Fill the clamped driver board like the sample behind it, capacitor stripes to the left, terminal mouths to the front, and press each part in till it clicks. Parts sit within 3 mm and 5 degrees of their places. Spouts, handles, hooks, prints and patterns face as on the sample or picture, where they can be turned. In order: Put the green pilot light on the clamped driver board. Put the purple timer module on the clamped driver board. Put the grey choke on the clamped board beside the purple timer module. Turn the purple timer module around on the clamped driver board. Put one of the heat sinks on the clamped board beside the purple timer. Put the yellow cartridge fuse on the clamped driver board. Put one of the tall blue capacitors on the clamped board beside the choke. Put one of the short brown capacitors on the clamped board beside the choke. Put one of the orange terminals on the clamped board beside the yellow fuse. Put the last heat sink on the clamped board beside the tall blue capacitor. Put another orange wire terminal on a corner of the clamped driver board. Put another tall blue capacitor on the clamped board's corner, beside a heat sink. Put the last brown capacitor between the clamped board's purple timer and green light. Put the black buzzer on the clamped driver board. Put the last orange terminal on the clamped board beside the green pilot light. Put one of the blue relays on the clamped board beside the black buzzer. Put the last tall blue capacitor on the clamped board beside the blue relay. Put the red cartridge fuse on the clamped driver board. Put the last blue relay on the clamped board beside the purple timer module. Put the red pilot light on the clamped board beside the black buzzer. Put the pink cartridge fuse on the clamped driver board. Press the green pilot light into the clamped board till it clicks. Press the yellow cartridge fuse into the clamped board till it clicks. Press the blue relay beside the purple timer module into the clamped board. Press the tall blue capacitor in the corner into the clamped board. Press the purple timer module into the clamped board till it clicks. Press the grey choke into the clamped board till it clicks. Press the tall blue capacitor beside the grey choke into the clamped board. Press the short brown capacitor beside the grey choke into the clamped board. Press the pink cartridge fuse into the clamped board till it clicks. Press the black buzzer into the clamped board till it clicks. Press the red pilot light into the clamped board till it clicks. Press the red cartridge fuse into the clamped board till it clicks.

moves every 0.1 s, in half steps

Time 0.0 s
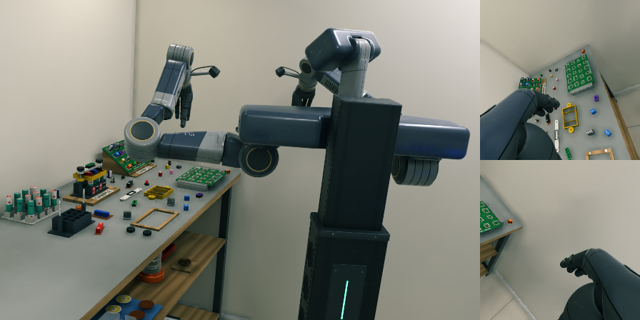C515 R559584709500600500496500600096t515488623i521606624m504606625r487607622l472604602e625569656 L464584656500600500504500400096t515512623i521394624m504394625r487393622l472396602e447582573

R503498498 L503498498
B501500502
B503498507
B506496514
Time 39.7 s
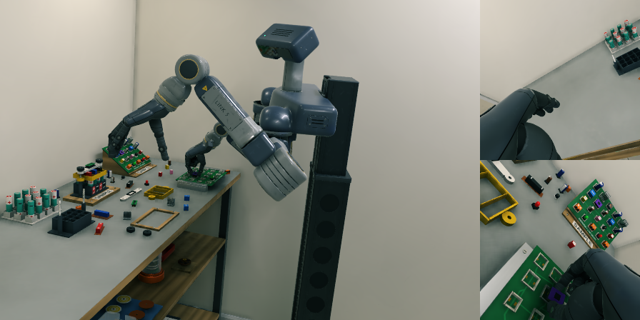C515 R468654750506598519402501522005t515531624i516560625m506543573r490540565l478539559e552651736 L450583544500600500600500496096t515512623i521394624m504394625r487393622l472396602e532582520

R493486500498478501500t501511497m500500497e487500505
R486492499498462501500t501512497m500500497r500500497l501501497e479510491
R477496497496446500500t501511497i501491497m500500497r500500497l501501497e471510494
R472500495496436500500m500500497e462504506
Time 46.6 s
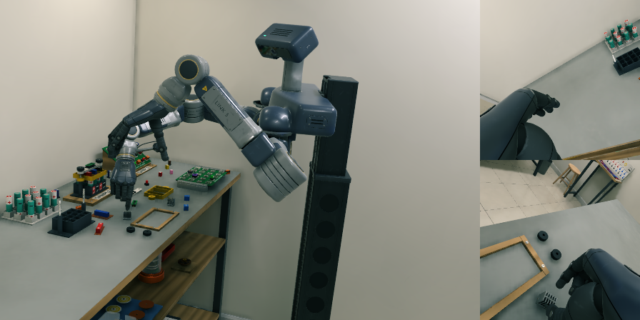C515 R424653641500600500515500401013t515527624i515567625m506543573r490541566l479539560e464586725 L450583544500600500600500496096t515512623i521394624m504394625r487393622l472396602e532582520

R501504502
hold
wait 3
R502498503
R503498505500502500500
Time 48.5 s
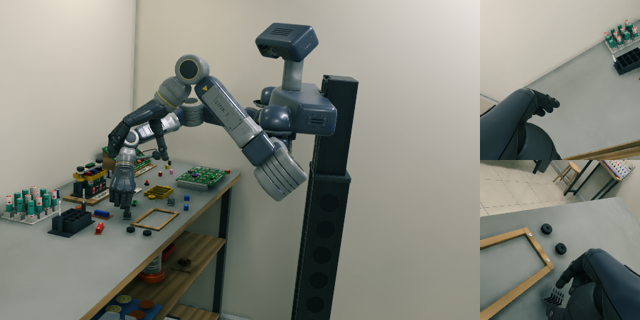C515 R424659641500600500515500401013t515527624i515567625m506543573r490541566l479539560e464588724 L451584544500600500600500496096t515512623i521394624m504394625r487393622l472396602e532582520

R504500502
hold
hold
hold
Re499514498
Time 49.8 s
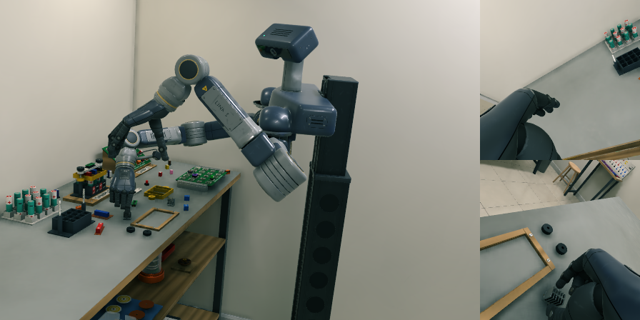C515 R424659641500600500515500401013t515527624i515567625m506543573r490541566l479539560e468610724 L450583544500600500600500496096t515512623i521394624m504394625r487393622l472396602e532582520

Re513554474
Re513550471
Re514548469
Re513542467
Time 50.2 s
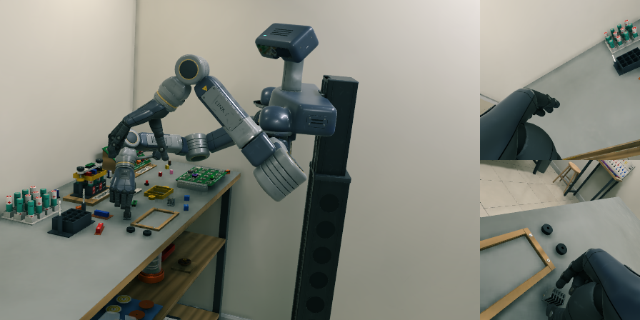C515 R424659641500600500514500401013t515527624i515567625m506543573r490541566l479539560e471622718 L450583544500600500600500496096t515512623i521394624m504394625r487393622l472396602e532582520

Rt500505500i500495500e510530473
R503500501
Ri500495500
R501500502t500504500i501495500
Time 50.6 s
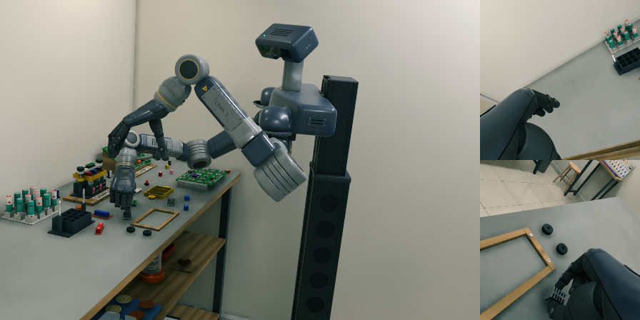C515 R424659641500600500515500401007t515531624i515563625m506543574r490541566l479539560e473626715 L450583544500600500600500496096t515512623i521394624m504394625r487393622l472396602e532582520

Rt500504500i501495500
Rt500504500i501495500
R504496502500502500500t500503499i500496499r500500499
R503490505t501507497i501492497m500500498r500500497l500500498
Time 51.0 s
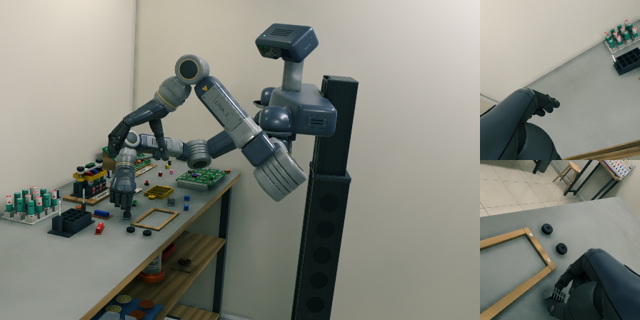C515 R424659641500600500514500401004t515532625i516560626m506543574r490541566l479539560e473626715 L450583544500600500600500496096t515512623i521394624m504394625r487393622l472396602e532582520

R506474518500510500500t501510496i501490496m501500497
R513452539500522500500r500500497l501500497
R524446569500536500500t501511497i502490497m500500497r500500497
R534452598500550500500m500500497l501501498
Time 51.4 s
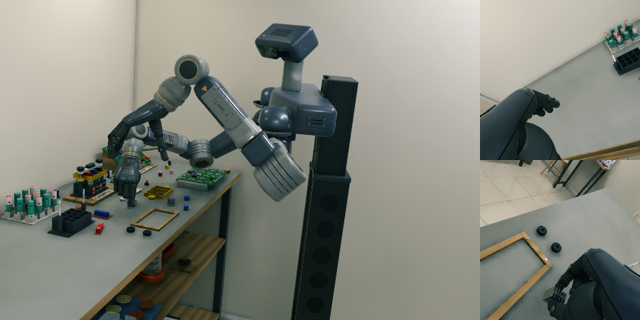C515 R427651649500600500498500400003t515533624i516559625m507544571r490541562l479539556e477628723 L450584544500600500600500496096t515512623i521394624m504394625r487393622l472396602e532582520

R541468618500560500500m500500497r500500497l500500498
R543486625500562500500
R543496625499562498500m500500497r500501497l500500498e597544559
R543500625501562497500e599536551
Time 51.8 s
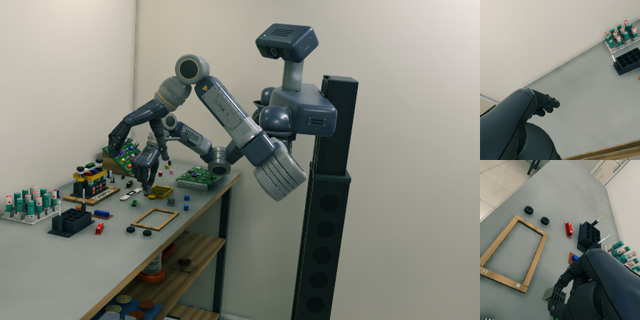C515 R435647675499600499454499411003t515533624i516560626m507544567r490541559l479539554e496638738 L451583544500600500600500496096t515512623i521394624m504394625r487393622l472396602e532582520

R544502627502562499500m500500497r500501497l500501498e599534535
R544502627502562499500e595536516
R544500627502564499500m500501498r500501498l500501498e589534502
R542500628502564499500e581530492
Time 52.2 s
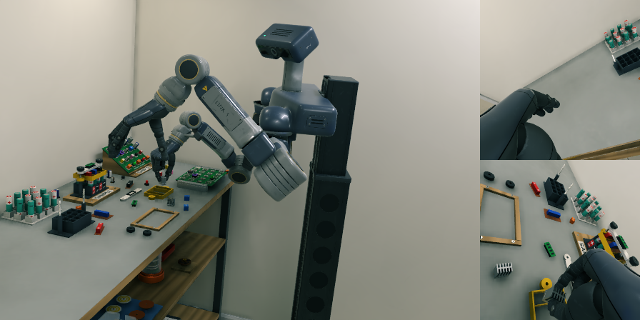C515 R444647703499600499418499443003t515533624i516560626m507544564r490542557l478541552e517646743 L451583544500600500600500496096t515512623i521394624m504394625r487393622l472396602e532582520

R542502628501562497500e571524487
R542502628501562497500e560520484
R542502628502562499500e551516484
R541500626502562499500e541512488
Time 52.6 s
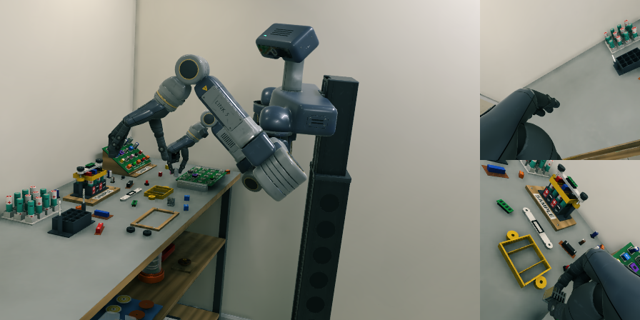C515 R453647730499600499401499487004t515533624i516560626m507545564r490542556l478541551e531651739 L450583544500600500600500496096t515512623i521394624m504394625r487393622l472396602e532582520

R538502612502556499500e529506490
R533504592501548497500
R523510563501534497500
R510518533502518499500
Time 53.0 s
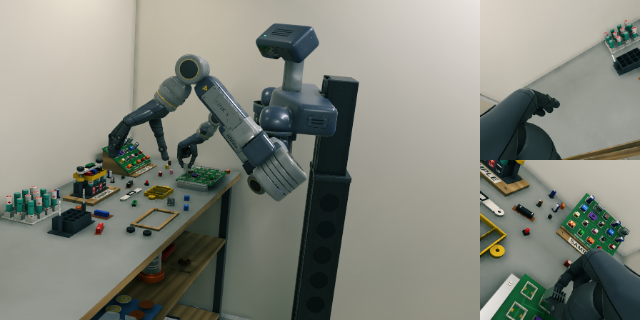C515 R460648750500600499403500523004t515533624i516560626m507545564r490542556l478541551e536653737 L451583544500600500600500496096t515512623i521394624m504394625r487393622l472396602e532582520

R503516512502508499500
R502508503
hold
hold
hold
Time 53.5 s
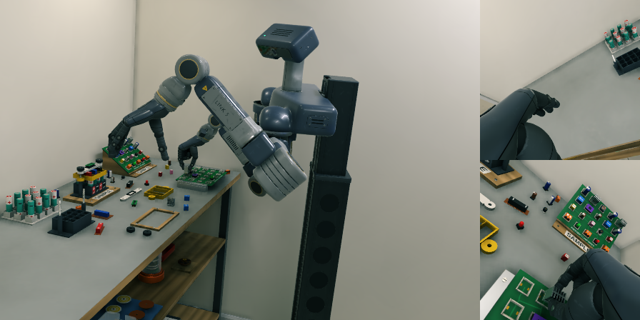C515 R460650752500600500403500526004t515533624i516560626m507545564r490542556l478541551e537654735 L450583544500600500600500496096t515512623i521394624m504394625r487393622l472396602e532582520

Rt502510497m500500499r500501499l500501500
hold
R500500500
hold
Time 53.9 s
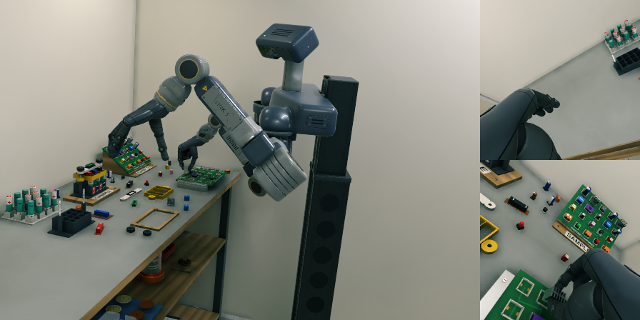C515 R460650752500600500403500526004t516533624i516560626m507545563r490543555l478542551e537654735 L450583544500600500600500496096t515512623i521394624m504394625r487393622l472396602e532582520

hold
R503500501
hold
R503502501500502504500
R504508500501504506500
R506512499503504505500
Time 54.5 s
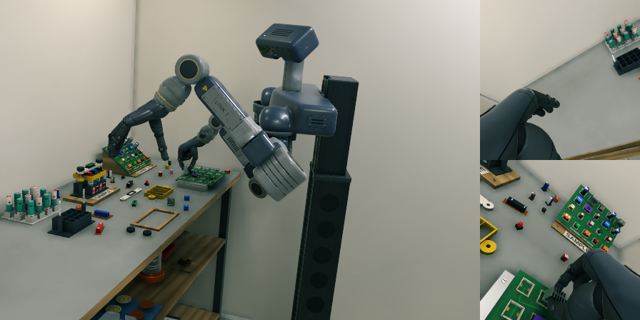C515 R460651752498600501404498527004t516533624i516560626m507545563r490543555l478542551e538655732 L450583544500600500600500496096t515512623i521394624m504394625r487393622l472396602e532582520

R504510500
R502510499
R500510500
R501506502
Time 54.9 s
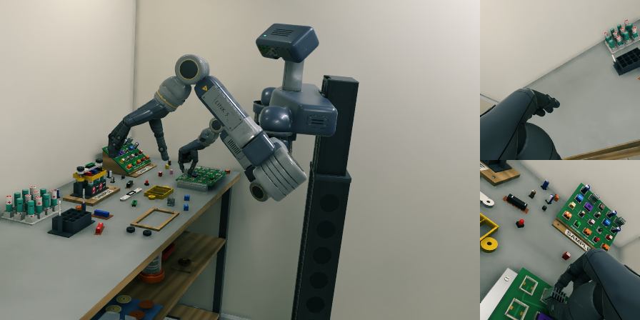C515 R460653751497600502404497528004t516533624i516559625m507545563r490543555l478542551e539657728 L450583544500600500600500496096t515512623i521394624m504394625r487393622l472396602e532582520

hold
hold
R501512502t503518494i503482493m500500501r500500501l501500501
R501520502t504528488i505472486
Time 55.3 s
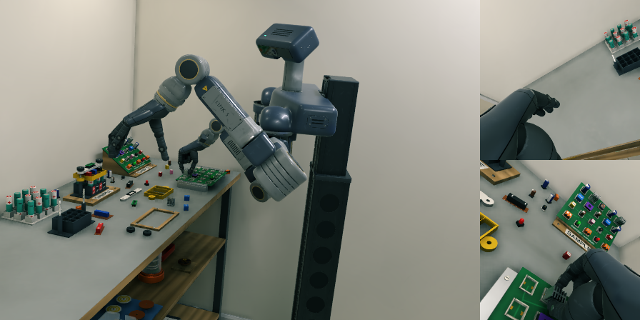C515 R460654752496600502404496528003t516534624i517559625m507545563r490543556l478542551e539657727 L451583544500600500600500496096t515512623i521394624m504394625r487393622l472396602e532582520

R503524501t504532486i505469484
R503528501
R501528502t503531486m500500499l500500499
R501528502r499500499
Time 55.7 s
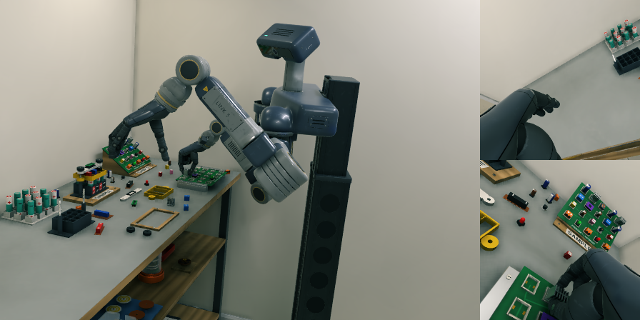C515 R460655751495600503404495528002t515534623i516558625m507545563r490543557l478542551e539658724 L451584543500600500600500496096t515512623i521394624m504394625r487393622l472396602e531582520

hold
hold
hold
R502508503t502516495i503484494
R502494503t500501500i500499500
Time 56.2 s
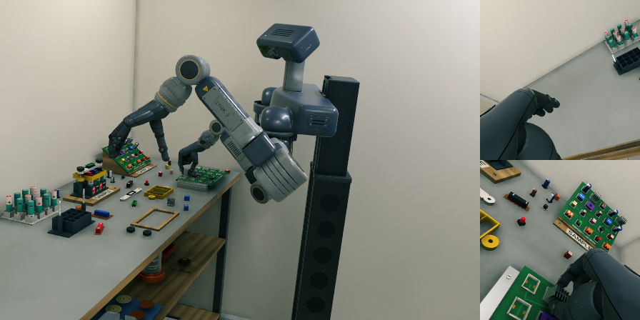C515 R460655751497600502404496528003t515534624i516559625m507545563r489543556l478542551e539658725 L451584544500600500600500496096t515512623i521394624m504394625r487393622l472396602e531582520

R501494502t500499500i500501500
R503494501t499498500i499503500
Rt499498499i499503499
R503496501t500498499i500503499
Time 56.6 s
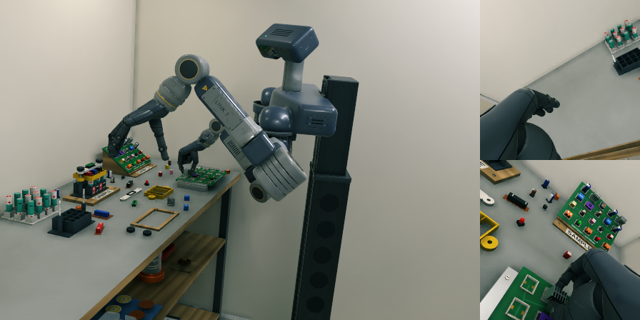C515 R460654751497600502404497528008t515531624i515562625m507545562r489543556l478542551e539657727 L451583544500600500600500496096t515512623i521394624m504394625r487393622l472396602e532582520

R501488502498502501500i500502500
R500478504t500498500m500500502r500499502l500499501e498488529
R499472510500508500500t500498501i499501501m500499506r501497503l501497503e494484538
R498472517499514498500i499501500r500498506l500499504
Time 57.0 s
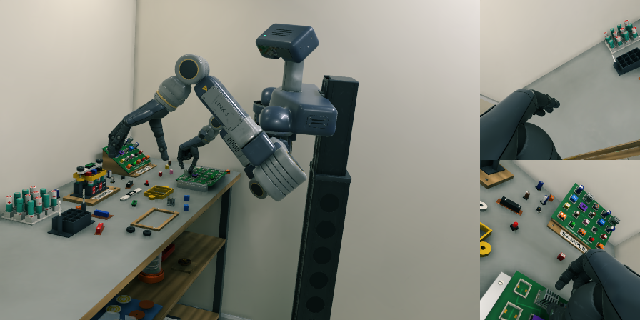C515 R460649753497600501406497533011t515528624i515565625m507544566r490541558l478540553e538655732 L450583544500600500600500496096t515512623i521394624m504394625r487393622l472396602e532582520

R492482530499520498500i500501500r500499504l501499503
R480494546499524498500m500498504l500501504
R463500568499526498500m500498504r500500502l501499504
R448500590499526498500r500500502l501499504
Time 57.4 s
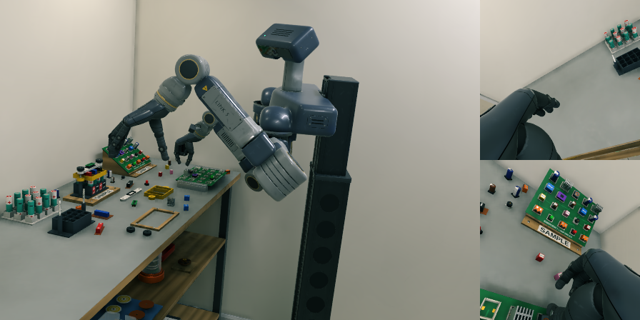C515 R453648765499600500413499549011t515528624i515566625m507541571r490540563l479539558e533651740 L451583544500600500600500496096t515512623i521394624m504394625r487393622l472396602e532582520

R430502610499526498500m499501502r500500502e457452562
R420508618500526500500r500500502l500500501e449446560
R429524604500522500500r500500502e455460538
R447538580501516502500m500501501r500500502e466476517
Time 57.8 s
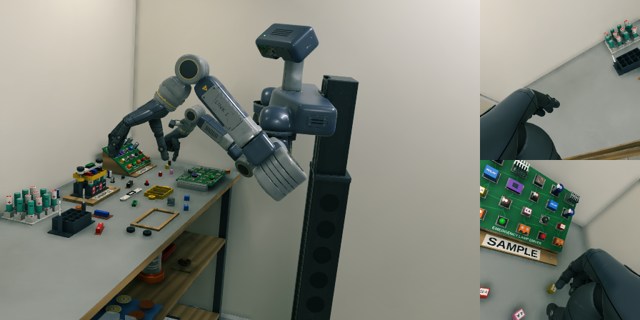C515 R438652787501600499422501563011t515528624i515566625m506542573r490540565l478539559e523640752 L450583544500600500600500496096t515512623i521394624m504394625r487393622l472396602e532582520

R469536546501510502500
R490526519m500501501
R500514504m500501501
R503506501503500501500
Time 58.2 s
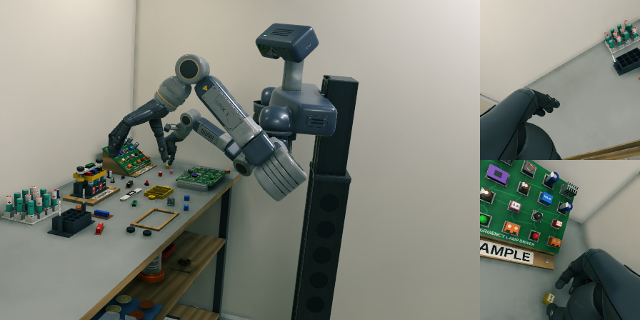C515 R435656792500600499424501566012t515528624i515566625m506543574r490540566l478539559e521639752 L451583544500600500600500496096t515512623i521394624m504394625r487393622l472396602e532582520

hold
hold
R502504499500502500500
R501510497
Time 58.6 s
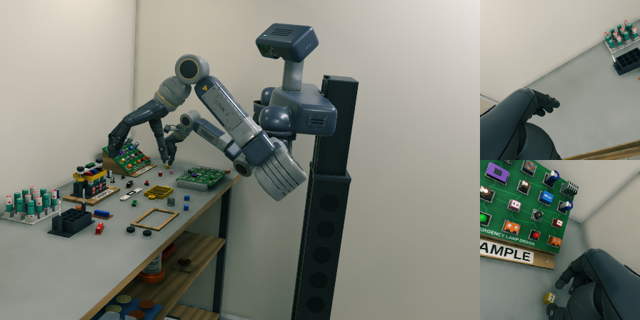C515 R435657791500600500425500566012t515528624i515566625m506544574r490540566l478539559e521640752 L450583544500600500600500496096t515512623i521394624m504394625r487393622l472396602e532582520

R501512497500502500500
R502512499
R503512501
R503508501
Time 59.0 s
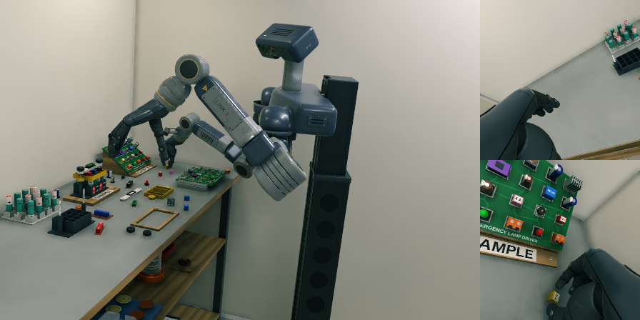C515 R435660791500600500426500567012t515528624i515566625m506544574r490540566l478539559e521641750 L450583544500600500600500496096t515512623i521394624m504394625r487393622l472396602e532582520

hold
R500500500
hold
hold
R503500501t500504500i500496500
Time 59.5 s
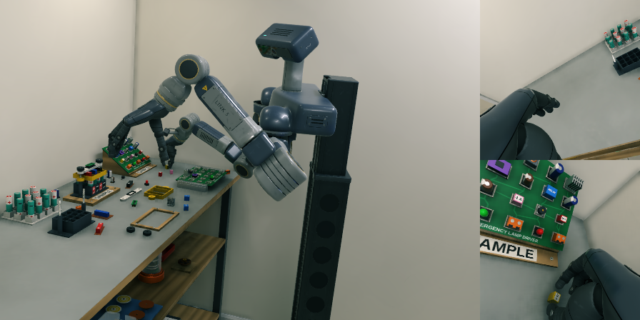C515 R434660791500600500426500567012t515528624i515566625m506544574r490540566l478539559e521641750 L450583544500600500600500496096t515512623i521394624m504394625r487393622l472396602e532582520

R503502501
Rt500504500i500495500
Rt500504500i500495500
Rt500504500i500495500
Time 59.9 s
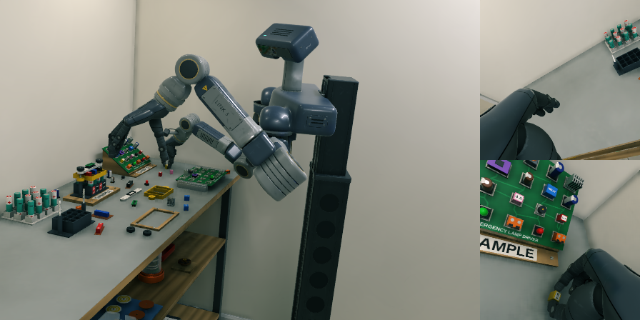C515 R434661791500600500426500567004t515533624i516560626m506544574r490540566l478539559e521641750 L450583544500600500600500496096t515512623i521394624m504394625r487393622l472396602e532582520

R502498499t500504500i500495500
R502492499t500502499i500497499
R504482495500496500500t501506498i501493497m500500498r500500498l500500499
R513460486501482502500t501510497i502490496m500500497r500500497l501500497
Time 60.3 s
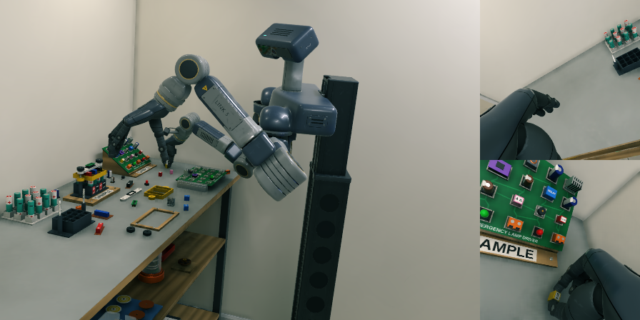C515 R435659791500600500425500566002t515534624i516558625m506544574r490540566l478539559e521641751 L450583544500600500600500496096t515512623i521394624m504394625r487393622l472396602e532582520

R522442474499466503500t501510497m500500497r500500497
R534432455498450501500t501511497m500500497r500500497l501501497
R545434439499436498500m500500497r500500497e530486520
R552450430499428498500m500500497r500500497l500500498e532490516
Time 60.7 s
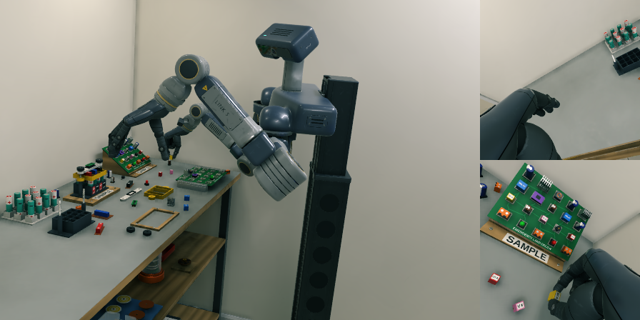C515 R441646782500600500407500536001t515534624i516558625m506544570r490540562l479540556e526639754 L451583544500600500600500496096t515512623i521394624m504394625r487393622l472396602e532582520

R555468427499424498500m500500497r500500497l500500498
R555484427498422501500
R555494427497424499500m500500497r500501497l500501498
R555500427497424499500
